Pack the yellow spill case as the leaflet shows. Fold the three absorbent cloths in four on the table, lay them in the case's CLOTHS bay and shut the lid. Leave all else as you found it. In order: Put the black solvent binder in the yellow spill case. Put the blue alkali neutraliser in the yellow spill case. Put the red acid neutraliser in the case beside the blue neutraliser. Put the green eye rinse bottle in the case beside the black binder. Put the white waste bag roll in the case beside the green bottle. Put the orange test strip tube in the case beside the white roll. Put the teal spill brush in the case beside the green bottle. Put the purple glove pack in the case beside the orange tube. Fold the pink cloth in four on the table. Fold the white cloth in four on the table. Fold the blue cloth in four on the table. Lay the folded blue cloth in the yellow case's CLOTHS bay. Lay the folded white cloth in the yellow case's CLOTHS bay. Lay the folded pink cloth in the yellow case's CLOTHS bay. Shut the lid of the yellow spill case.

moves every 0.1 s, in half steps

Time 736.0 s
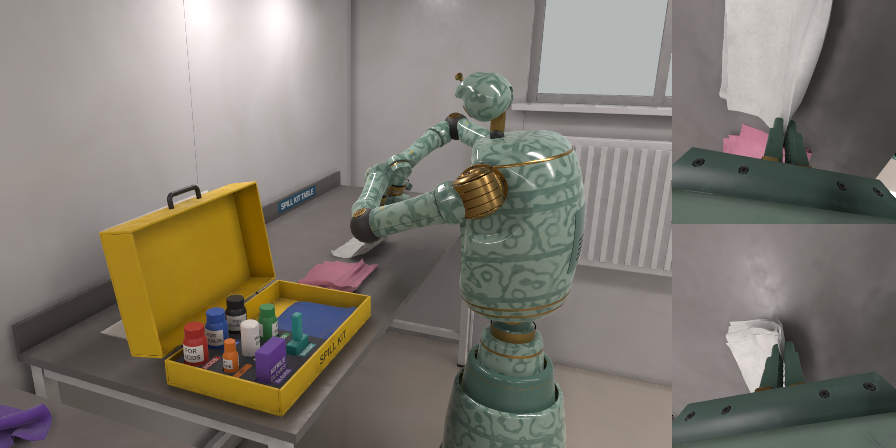C516 R542643732486599508588516456004e605560766 L524642696485599507588517456005e518606623

R483444506 L483444506
R481440507502500504500 L481442507502500504500
R479440503503500505500 L482442504503500505500
R480440501503500505500e502466490 L483442502504500505500e489464501
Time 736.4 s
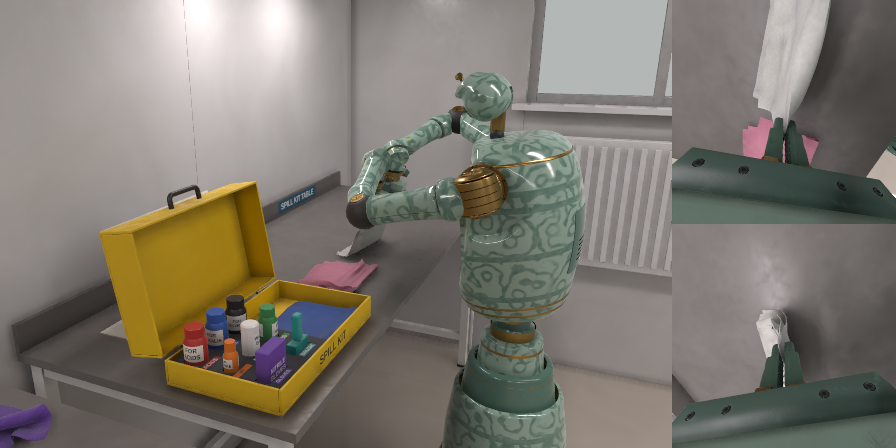C516 R538630733482598509587520456004e607554765 L520630698482598509588520456005e515596625

R482442495503500505500 L482442495504500505500e490466498
R482442491503500505500 L480442492503498505500e488462495
R480442487503500505500 L480442487503500505500
R479442484503500505500 L480442483502500504500
